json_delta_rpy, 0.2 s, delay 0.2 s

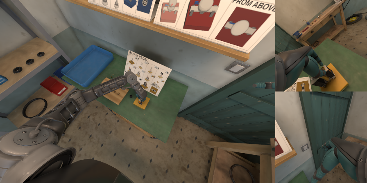R 539 -258 612, 49 29 -82, 50 -87 0, 96, tips 15 -12 123, 21 106 124, 4 106 125, -13 107 122. L 463 149 143, 0 -1 -100, 16 99 -1, 7, tips 15 -31 125, 16 -63 126, 6 -43 73, -10 -40 66. Base. Head 31 64. Camera 213 31 845, 38 22 -90, 51 -86 0

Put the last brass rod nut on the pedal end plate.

{"left": {"position": {"x": 10.2, "y": 37.9, "z": 6.7}, "rotation": {"roll": 0.0, "pitch": -0.2, "yaw": 12.1}}}
